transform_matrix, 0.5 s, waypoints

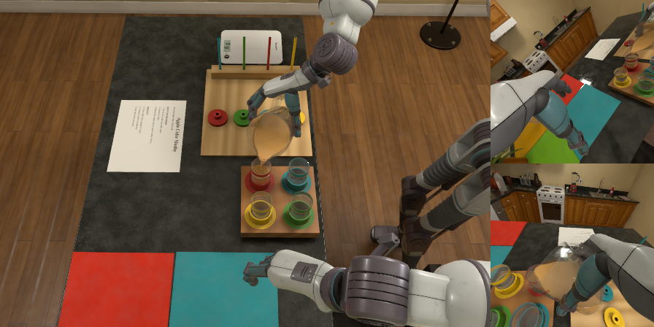R 667 157 168, 6 40 -92, 97 -23 -3, 104, tips 21 -10 153, 30 115 155, 5 114 155. L 598 639 296, -1 -1 -100, -95 32 0, 119, tips 21 14 152, 30 -130 154, 6 -130 154. Base. Camera 660 901 1125, 6 -54 -84, -99 -12 1
right matrix: 0.221 0.973 0.064 0.667 0.889 -0.228 0.397 0.157 0.400 -0.031 -0.916 0.168; gripper: 0.104; thumb: 0.021 -0.010 0.153; index: 0.030 0.115 0.155; middle: 0.005 0.114 0.155
left matrix: -0.316 -0.949 -0.006 0.598 -0.949 0.316 -0.007 0.639 0.008 0.003 -1.000 0.296; gripper: 0.119; thumb: 0.021 0.014 0.152; index: 0.030 -0.130 0.154; middle: 0.006 -0.130 0.154
base: 0.000 0.000 0.000

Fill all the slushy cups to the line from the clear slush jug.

right matrix: 0.206 0.974 0.092 0.665 0.835 -0.224 0.503 0.153 0.511 -0.027 -0.859 0.156; gripper: 0.089; thumb: 0.022 0.021 0.157; index: 0.030 0.087 0.155; middle: 0.006 0.103 0.155
left matrix: -0.316 -0.949 -0.005 0.598 -0.949 0.316 -0.006 0.639 0.007 0.003 -1.000 0.297
